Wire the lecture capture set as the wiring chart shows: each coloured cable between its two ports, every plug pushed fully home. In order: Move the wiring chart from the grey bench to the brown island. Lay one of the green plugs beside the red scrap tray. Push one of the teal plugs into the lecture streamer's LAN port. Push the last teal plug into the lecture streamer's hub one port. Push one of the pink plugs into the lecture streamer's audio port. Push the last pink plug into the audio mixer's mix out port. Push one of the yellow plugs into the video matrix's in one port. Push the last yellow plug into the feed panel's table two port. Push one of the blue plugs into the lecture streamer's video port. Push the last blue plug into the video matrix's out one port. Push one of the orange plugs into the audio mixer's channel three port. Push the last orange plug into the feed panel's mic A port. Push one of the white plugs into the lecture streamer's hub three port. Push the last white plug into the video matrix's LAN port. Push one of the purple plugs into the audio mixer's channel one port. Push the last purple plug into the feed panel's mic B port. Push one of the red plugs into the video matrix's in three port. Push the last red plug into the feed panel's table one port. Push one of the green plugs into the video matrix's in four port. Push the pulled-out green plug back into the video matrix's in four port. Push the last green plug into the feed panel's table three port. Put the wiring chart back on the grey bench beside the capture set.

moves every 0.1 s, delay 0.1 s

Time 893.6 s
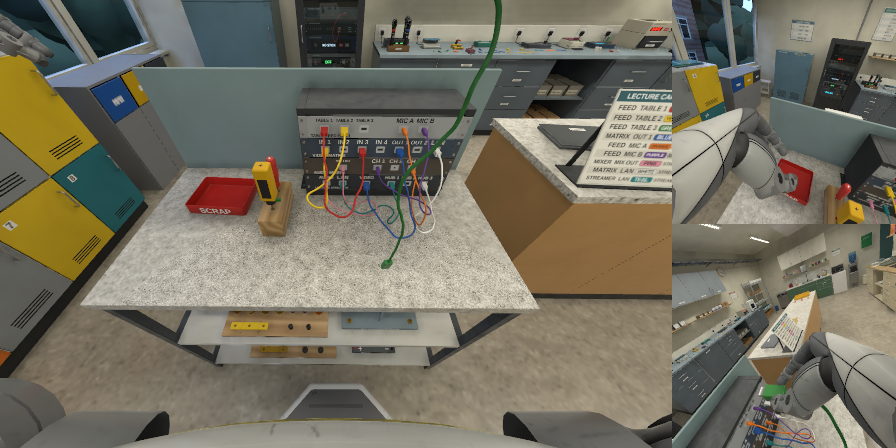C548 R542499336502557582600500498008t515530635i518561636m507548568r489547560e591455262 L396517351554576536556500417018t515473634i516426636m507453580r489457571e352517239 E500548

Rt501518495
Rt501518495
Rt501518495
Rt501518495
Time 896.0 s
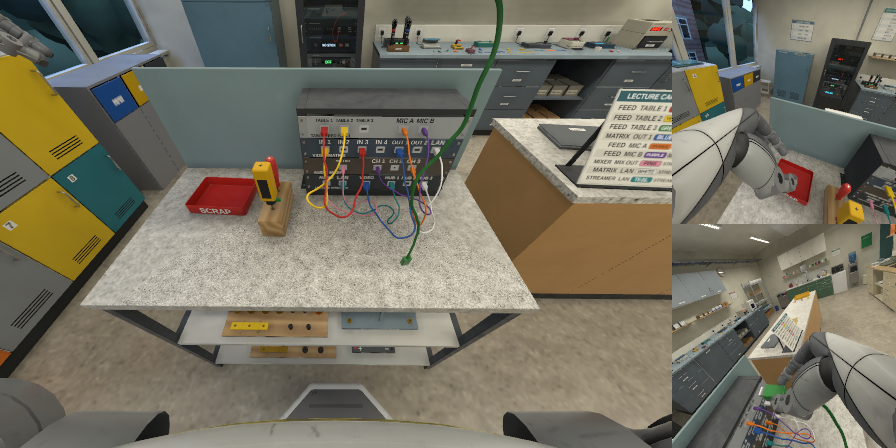C548 R542499336502557582600500498008t515530635i518561636m507548568r489547560e591455262 L396517351554576536556500417018t515473634i516426636m507453580r489457571e352517239 E500548

Rt501518495
Rt501518495
Rt501518495
Rt501518495
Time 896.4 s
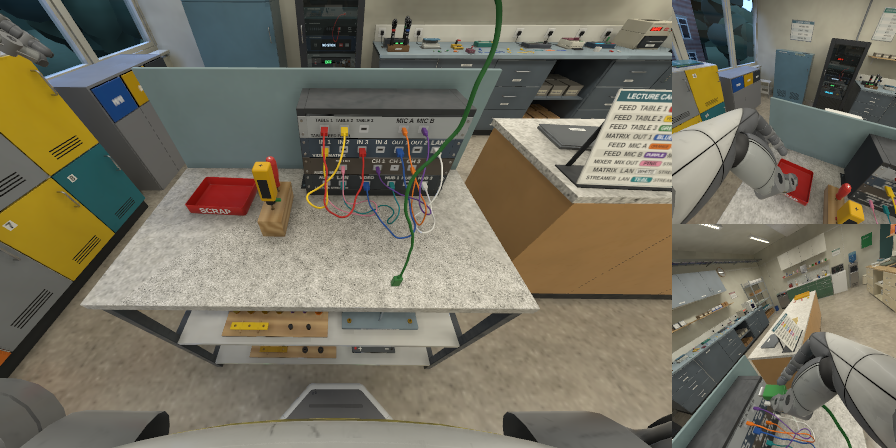C548 R542499336502557582600500498008t515530635i518561636m507548568r489547560e591455262 L396517351554576536556500417018t515473634i516426636m507453580r489457571e352517239 E500548

Rt501518495
Rt501518495
Rt501518495
Rt501518495
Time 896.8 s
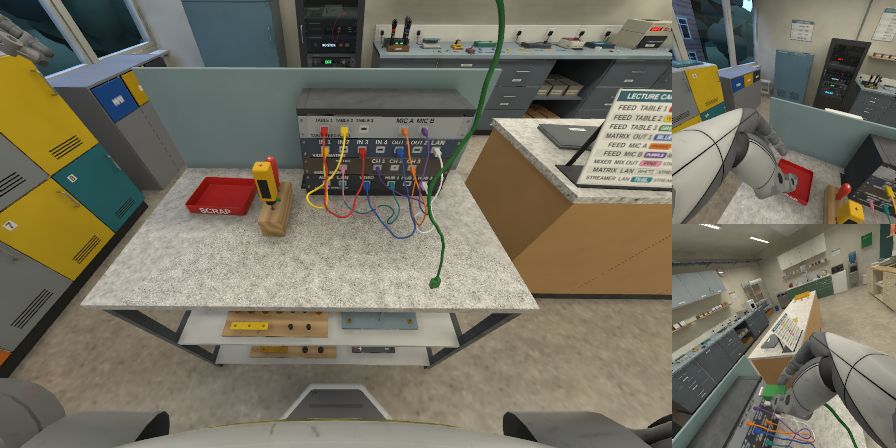C548 R542499336502557582600500498008t515530635i518561636m507548568r489547560e591455262 L396517351554576536556500417018t515473634i516426636m507453580r489457571e352517239 E500548

Rt501518495
Rt501518495
Rt501518495
Rt501518495
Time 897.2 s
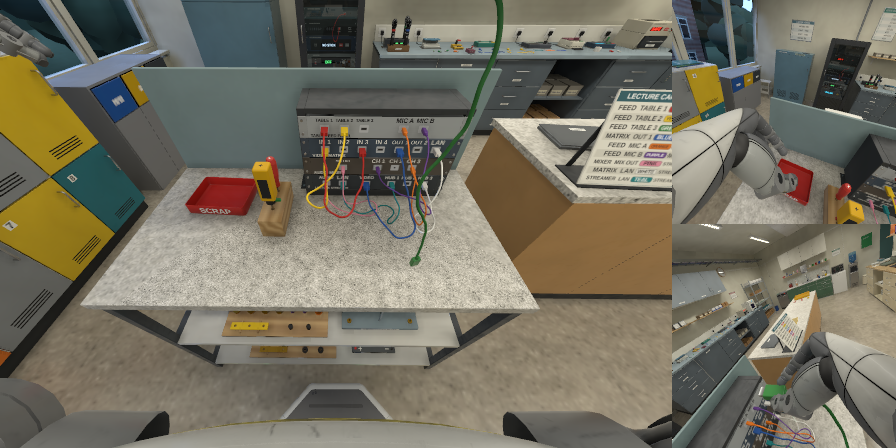C548 R542499336502557582600500498008t515530635i518561636m507548568r489547560e591455262 L396517351554576536556500417018t515473634i516426636m507453580r489457571e352517239 E500548

Rt501518495
Rt501518495
Rt501518495
Rt501518495
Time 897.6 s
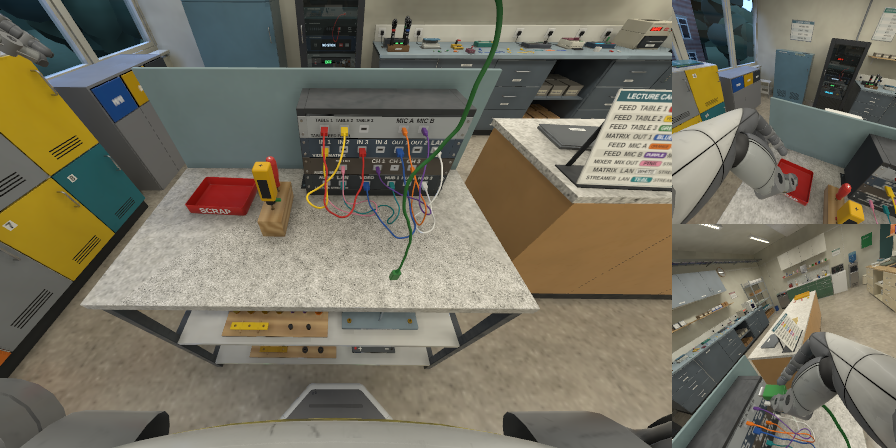C548 R542499336502557582600500498008t515530635i518561636m507548568r489547560e591455262 L396517351554576536556500417018t515473634i516426636m507453580r489457571e352517239 E500548

Rt502518495
Rt502518495
Rt502518495
Rt502518495
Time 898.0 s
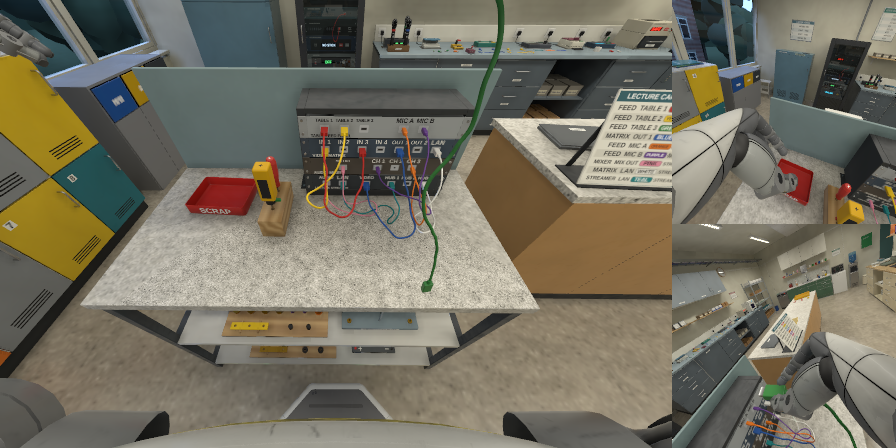C548 R542499336502557582600500498008t515530635i518561636m507548568r489547560e591455262 L396517351554576536556500417018t515473634i516426636m507453580r489457571e352517239 E500548

Rt502518495
Rt502518495
Rt502518495
Rt502518495
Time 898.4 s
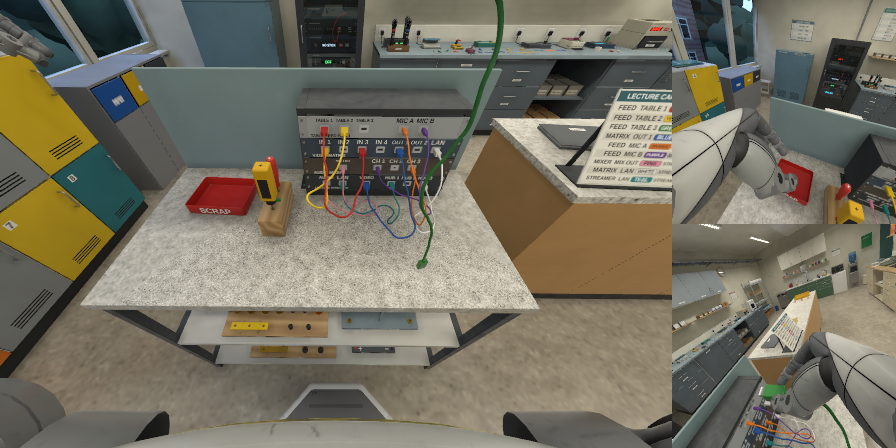C548 R542499336502557582600500498008t515530635i518561636m507548568r489547560e591455262 L396517351554576536556500417018t515473634i516426636m507453580r489457571e352517239 E500548

Rt502518495
Rt502518495
Rt502518495
Rt502518495
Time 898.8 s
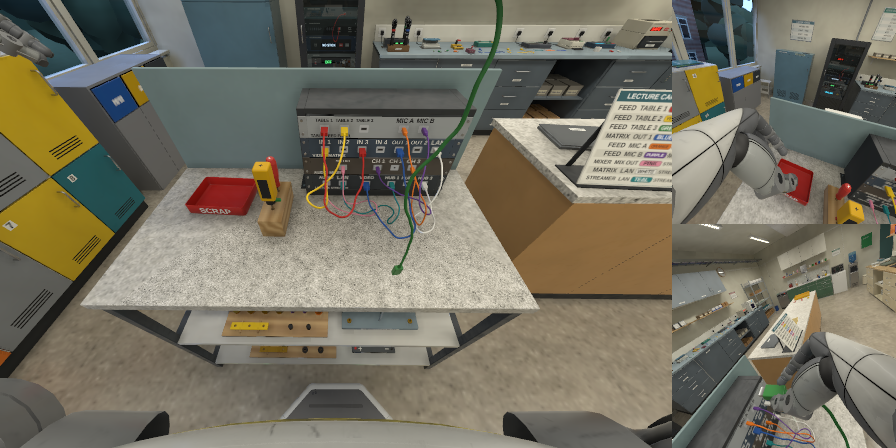C548 R542499336502557582600500498008t515530635i518561636m507548568r489547560e591455262 L396517351554576536556500417018t515473634i516426636m507453580r489457571e352517239 E500548

Rt502518495
Rt502518495
Rt502518495
Rt502518495
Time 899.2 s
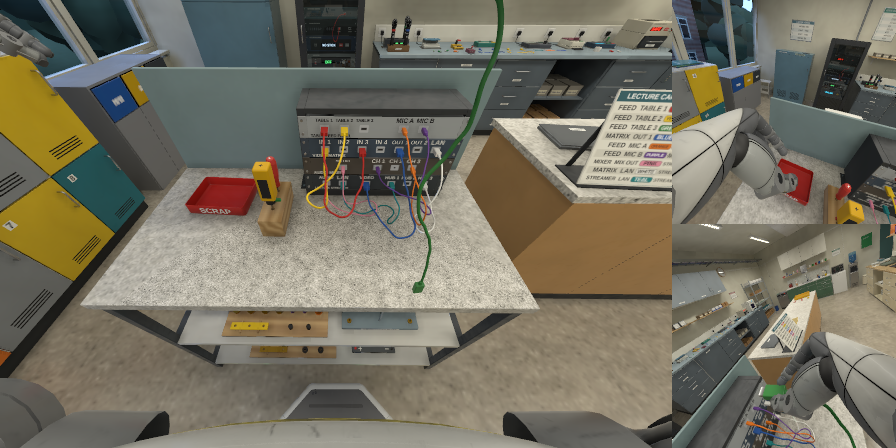C548 R542499336502557582600500498008t515530635i518561636m507548568r489547560e591455262 L396517351554576536556500417018t515473634i516426636m507453580r489457571e352517239 E500548

Rt502518495
Rt502518495
Rt502518495
Rt502518495
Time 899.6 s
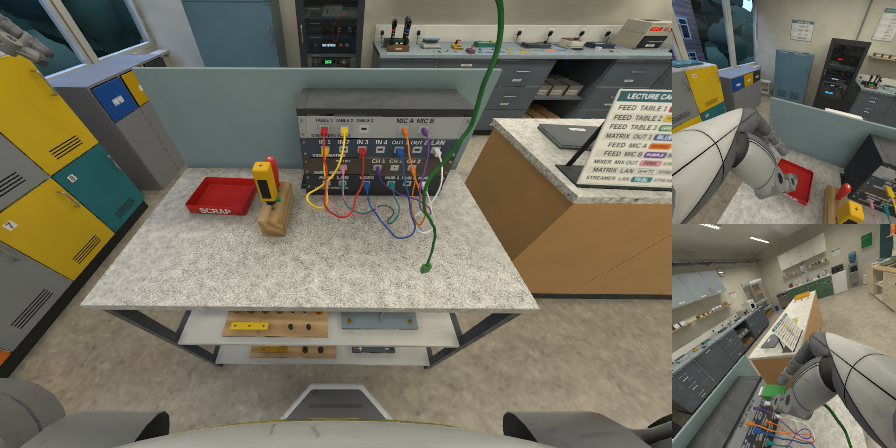C548 R542499336502557582600500498008t515530635i518561636m507548568r489547560e591455262 L396517351554576536556500417018t515473634i516426636m507453580r489457571e352517239 E500548

Rt502518495
Rt502518495
Rt502518495
Rt502518495
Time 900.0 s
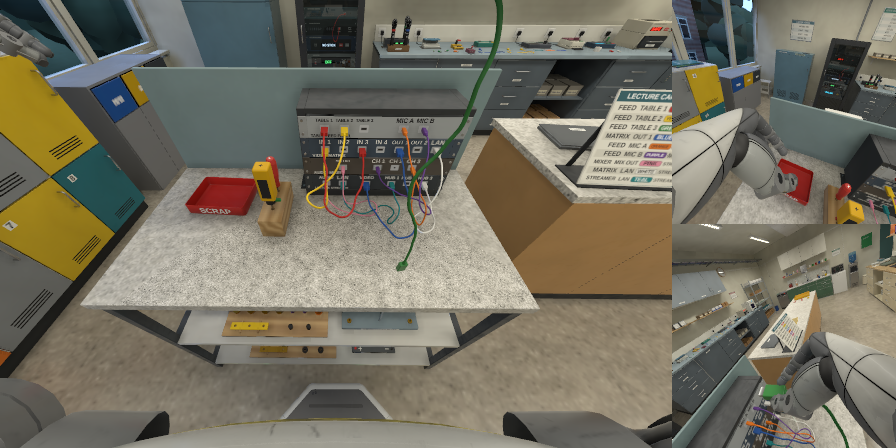C548 R542499336502557582600500498008t515530635i518561636m507548568r489547560e591455262 L396517351554576536556500417018t515473634i516426636m507453580r489457571e352517239 E500548

Rt502518495
Rt502518495
Rt502518495
Rt502518495
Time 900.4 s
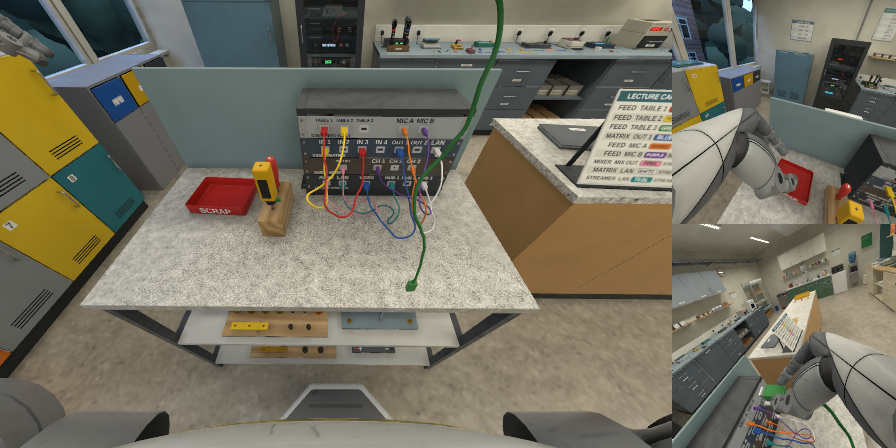C548 R542499336502557582600500498008t515530635i518561636m507548568r489547560e591455262 L396517351554576536556500417018t515473634i516426636m507453580r489457571e352517239 E500548

Rt502518495
Rt502518495
Rt502518495
Rt502518495
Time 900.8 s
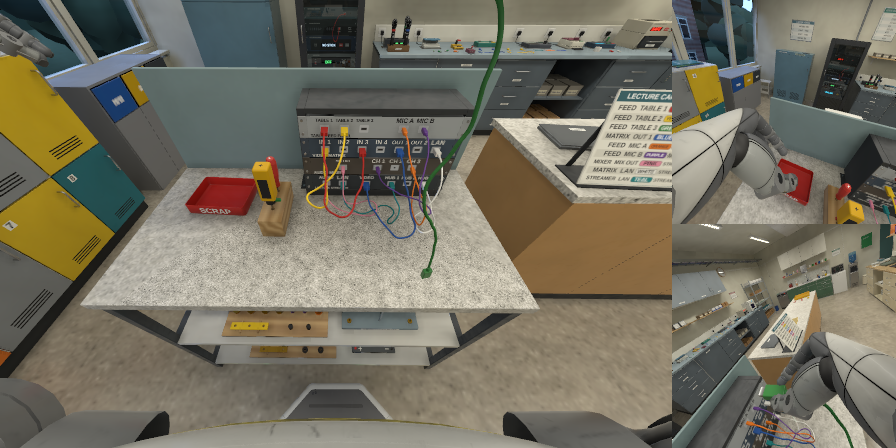C548 R542499336502557582600500498008t515530635i518561636m507548568r489547560e591455262 L396517351554576536556500417018t515473634i516426636m507453580r489457571e352517239 E500548

Rt502518495
Rt502518495
Rt502518495
Rt502518495
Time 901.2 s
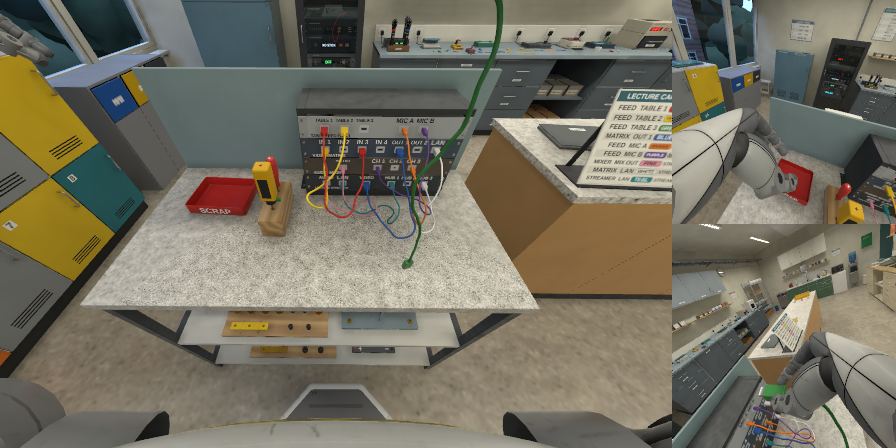C548 R542499336502557582600500498008t515530635i518561636m507548568r489547560e591455262 L396517351554576536556500417018t515473634i516426636m507453580r489457571e352517239 E500548

Rt502518495
Rt502518495
Rt502518495
Rt502518495
